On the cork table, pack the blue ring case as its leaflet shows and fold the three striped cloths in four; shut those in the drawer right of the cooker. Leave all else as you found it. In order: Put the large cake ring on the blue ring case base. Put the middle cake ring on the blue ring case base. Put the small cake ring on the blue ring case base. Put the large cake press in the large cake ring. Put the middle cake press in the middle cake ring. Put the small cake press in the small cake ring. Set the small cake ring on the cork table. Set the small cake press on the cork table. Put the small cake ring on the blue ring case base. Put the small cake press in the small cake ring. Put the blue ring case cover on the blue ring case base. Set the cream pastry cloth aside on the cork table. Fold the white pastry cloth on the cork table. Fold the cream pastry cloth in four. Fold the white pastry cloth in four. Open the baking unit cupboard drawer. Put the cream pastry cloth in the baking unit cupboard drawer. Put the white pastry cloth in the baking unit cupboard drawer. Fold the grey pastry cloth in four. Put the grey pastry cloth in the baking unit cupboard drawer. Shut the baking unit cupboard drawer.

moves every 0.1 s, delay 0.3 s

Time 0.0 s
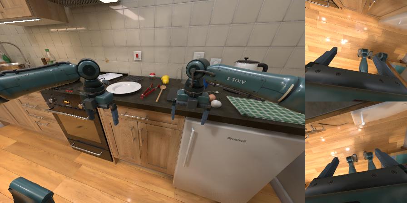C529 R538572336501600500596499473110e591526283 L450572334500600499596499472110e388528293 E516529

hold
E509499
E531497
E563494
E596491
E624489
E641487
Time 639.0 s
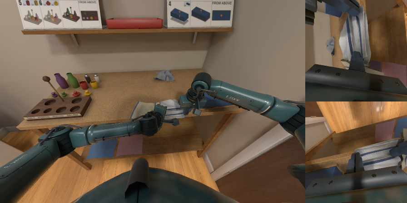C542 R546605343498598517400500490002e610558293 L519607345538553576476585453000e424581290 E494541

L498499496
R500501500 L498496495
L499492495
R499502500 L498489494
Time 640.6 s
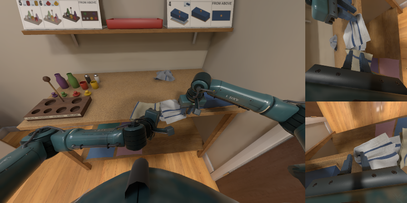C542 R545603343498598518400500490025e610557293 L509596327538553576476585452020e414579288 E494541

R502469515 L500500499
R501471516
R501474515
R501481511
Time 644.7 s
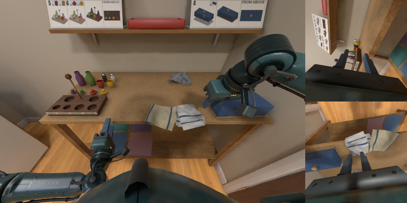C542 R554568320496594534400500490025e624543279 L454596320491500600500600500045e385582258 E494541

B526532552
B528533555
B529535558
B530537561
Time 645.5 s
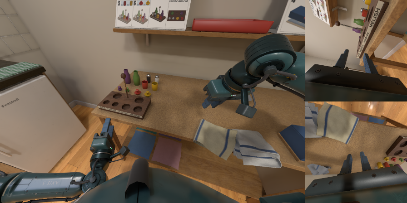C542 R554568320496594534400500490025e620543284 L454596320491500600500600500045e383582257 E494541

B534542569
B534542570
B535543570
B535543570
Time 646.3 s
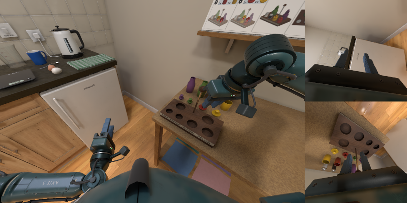C542 R554568320497594534400500490025e620543284 L454596320491500600500600500045e382582257 E494541

B532540565
B532539564
B531538563
B530537560
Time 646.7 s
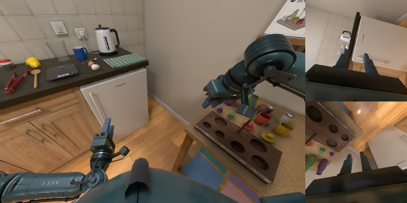C542 R554568320497594534400500490025e624543279 L454596320491500600500600500045e386582258 E494541

B529535557
B527533554
B525531551
B524529548
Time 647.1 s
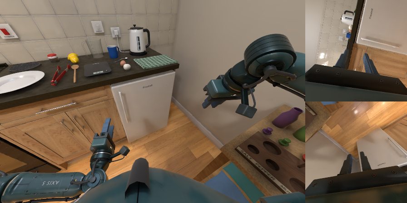C542 R554568320497594534400500490025e624543279 L454596320491500600500600500045e386582258 E494541

B523526545
B521524541
B519522537
B516519532
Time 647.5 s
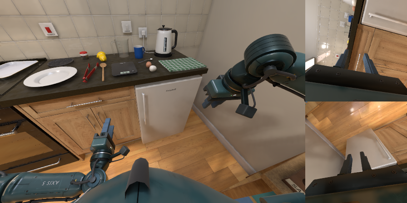C542 R554568320497594534400500490025e622543282 L454596320491500600500600500045e384582257 E494541

B514516528
B512514524
B510512519
B508509514
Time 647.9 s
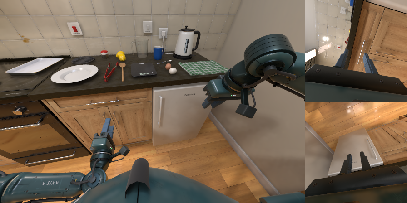C542 R554568320497594534400500490025e623543281 L454596320491500600500600500045e385582257 E494541

B506506510
B503503506
hold
hold
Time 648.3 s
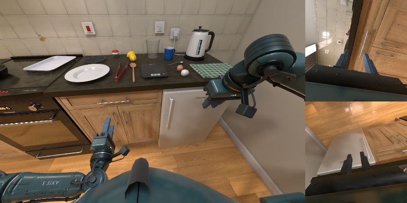C542 R554568320497594534400500490025e624543279 L454596320491500600500600500045e386582258 E494541

hold
hold
hold
E508497
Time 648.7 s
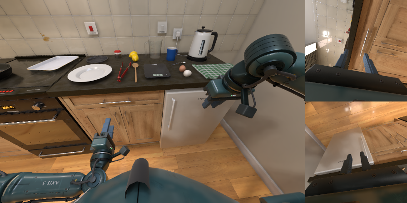C542 R554568320497594534400500490025e624543279 L454596320491500600500600500045e386582258 E494541

E530490
E555481
E568477
E558480
hold
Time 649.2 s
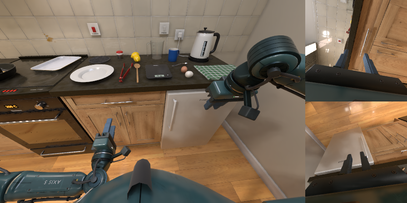C540 R560569316499594534400500496025e627543271 L460597322497500600500600500045e388582265 E498540

hold
hold
hold
hold
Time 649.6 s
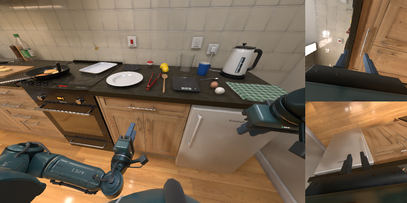C536 R578570301506594534402500518025e633545242 L481598328519500598500600500045e399584288 E510536

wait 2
L500504512
L501509523
L501511528
L501511528
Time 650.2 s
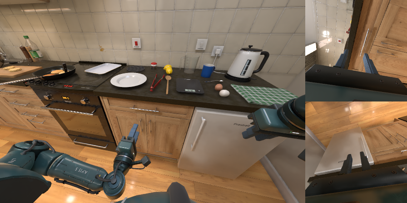C536 R579571299507594534402500520025e633545240 L483599329520500598500600500045e400584290 E512535

L501510528
L501511528e505497507
L500511527500499500500e506497508
L500511527
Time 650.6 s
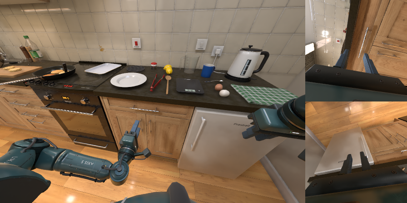C536 R579571299507594534402500520025e633545240 L484603341520500598500600500045e401583292 E512535

L501511527
L501510528
L501509526
L501509523
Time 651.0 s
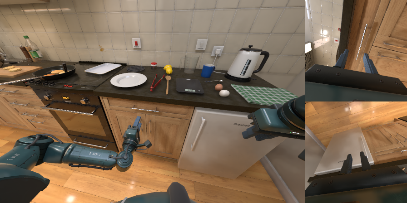C536 R579571299507594534402500520025e633545240 L484608353519500598500600500045e403582295 E512535

L501507520
L502504518
L503502515e506497507
L503501513
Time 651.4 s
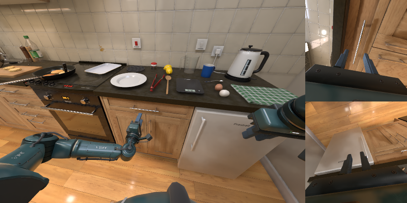C536 R579571299507594534402500520025e633545240 L484612363519500598500600500045e406582296 E512535

L502501512
L502501512
L502501511
L502500510
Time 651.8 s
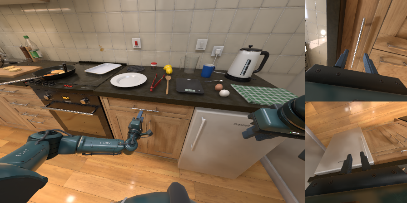C536 R579570299507594534402500520025e633545240 L485613370519500598500600500045e409582299 E512535

L501500507
L500501504
hold
L501500500
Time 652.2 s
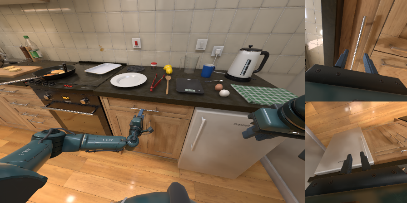C536 R579570299507594534402500520025e633545240 L486613374519500598500600500045e410582300 E512535

hold
hold
hold
L501500506500500500497
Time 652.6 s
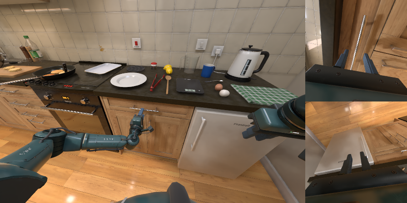C536 R579570299507594534402500520025e633545240 L486613375519500598500600500045e411582300 E512535

L502501513500500500493
L503501516
L503501515500500500497
L502500513
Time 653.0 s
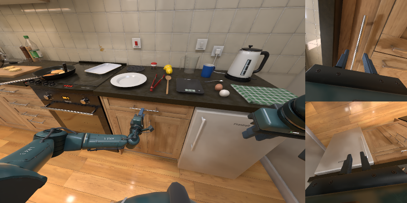C536 R579570299507594534402500520025e633545240 L487614378519500598500600500038e412582301 E512535

L502500511500500500488
L501501508
L501501505
hold
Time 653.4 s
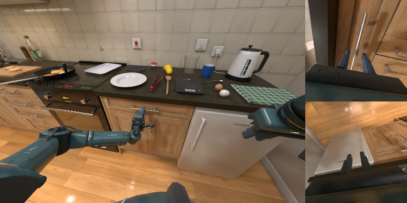C536 R579570299507594534402500520025e633545240 L488614383519499598500600501030e414582302 E512535

hold
L500500499499500500489
hold
L500500500500500500500
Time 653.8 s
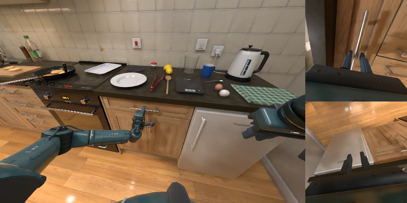C536 R579570299507594534402500520025e633545240 L488614385519499598500600501023e416582303 E512535

hold
L500502500
L500502500500500500488
hold
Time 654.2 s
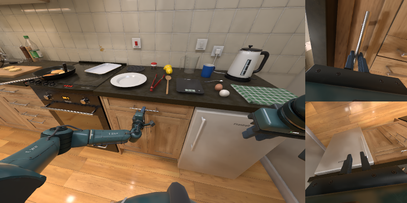C536 R579570299507594534402500520025e633545240 L488614385519500598500600500012e416582303 E512535

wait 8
L500502499
L499502497
L499502495
L499502494
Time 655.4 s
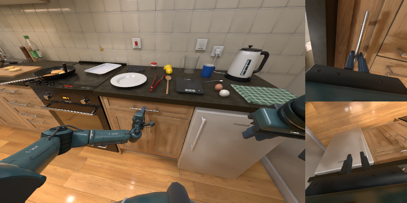C536 R579570299507594534402500520025e633545240 L488614385519499598500600501011e416582303 E512535

L499502493
L499502491e497498499
L498502489
L498502488
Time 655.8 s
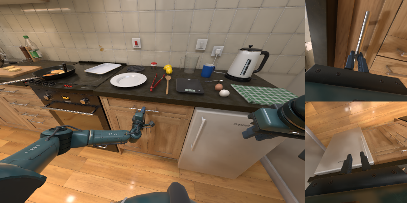C536 R579570299507594534402500520025e633545239 L488613384519499598500600501011e415582303 E512535

L498502487
L498502487
L498502488
L498502489
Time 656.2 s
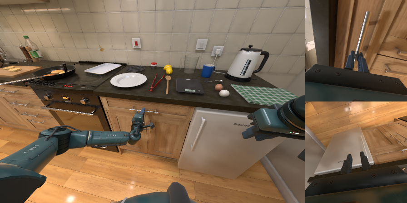C536 R579571299507594534402500520025e633545239 L487614381519499598500600501011e414582302 E512535

L498502490
L498502490
hold
L499502496
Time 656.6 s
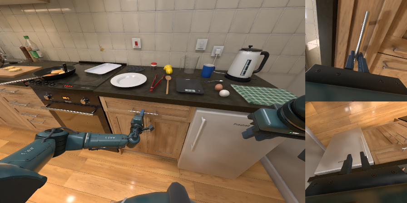C536 R579571299507594534402500520025e633545240 L487614377519499598500600501011e412582301 E512535

hold
hold
hold
hold
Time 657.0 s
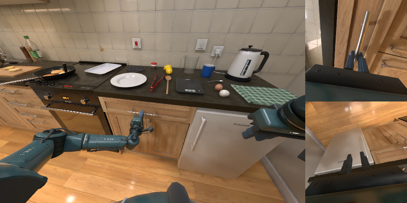C536 R579571299507594534402500520025e633545240 L486614376519499598500600501011e411582300 E512535

L499501494
L498501489
L497500485
L497500484
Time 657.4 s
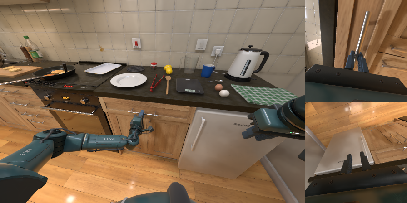C536 R579571299507594534402500520025e633545240 L486614376519499598500600501011e411582300 E512535

L497500484
L497500483e494498497
L497500482
L497500481
